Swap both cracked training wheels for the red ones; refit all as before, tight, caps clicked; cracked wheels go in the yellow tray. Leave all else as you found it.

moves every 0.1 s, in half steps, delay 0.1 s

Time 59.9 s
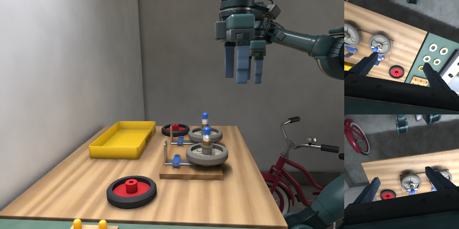C514 R568525467500600500499500400110e601480534 L536514392500600500499500400110e582471335

hold
B504499499
B514497496
B528494493
B541491490
B551489488
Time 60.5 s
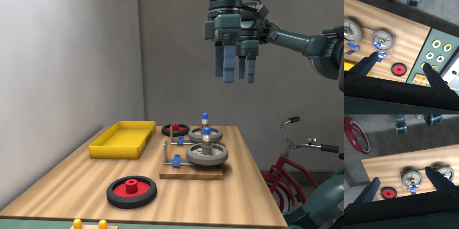C514 R561524470500600500498500400110e597480536 L528513396500600500498500400110e576471337

B556488487
B558487486
B556487486
B550489488
B540491490
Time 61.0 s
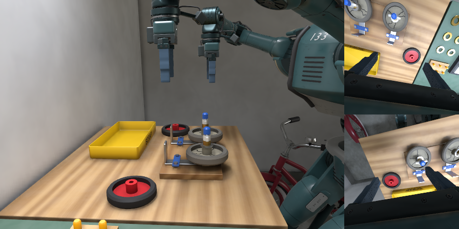C514 R533525483500600500492500400110e573480547 L496514411500600500493500400110e541471349

B528494493
B515497496
hold
hold
hold
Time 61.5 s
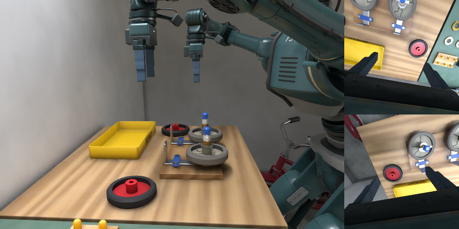C514 R523525488500600500491500400110e562480552 L485514416501600500491500400110e526471355

hold
hold
hold
hold
R501504492500500500460 L517510503500500500460
R505512479500500500460 L537524503500500500460
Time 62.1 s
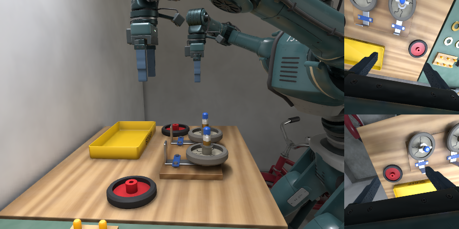C514 R524525488500600500491500400110e562480552 L485514416500600500491500400110e527471355

R508520463500500500460 L557536503500500500460
R509526451500500500460 L571544506500500500460
R512528445500500500460 L579548507500502500460
R512530442500502500460 L579548507500502500460e508506477
R511534443500502500466 L579548507e507502483
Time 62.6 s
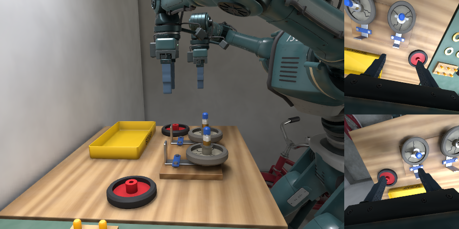C514 R526530477500600500491500400073e555480546 L501524417500600500490500400069e528473348

R510538446500500500500 L579550507
R510542453 L573556506
R509544461e473506470 L565560505
R504536475 L545554504
R500524490 L524542502
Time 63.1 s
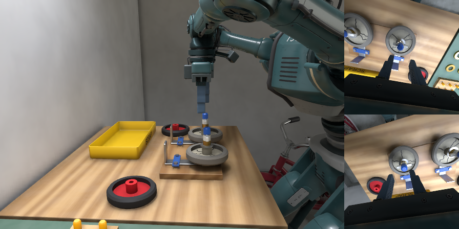C514 R529541463500600500490500400039e546481536 L522539419499600500490499400038e528476345

R500514497 L510524503
hold
L500500500
hold
R498502501 L500502500
R495518504 L497518502502500499500
